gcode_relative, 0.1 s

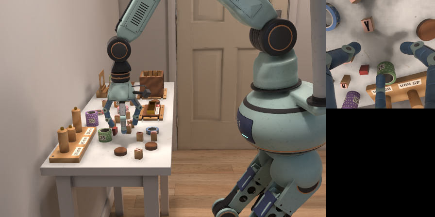R 469 8 60, 0 0 -100, 87 49 0, 70, tips 0 -43 147, 37 21 147, -37 21 147. Camera 489 1165 501, -12 -94 -32, -99 14 -2

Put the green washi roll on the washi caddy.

G91 G1 X0.0 Y0.0 Z0.0 A0.0 B0.0 C0.0 S70.1
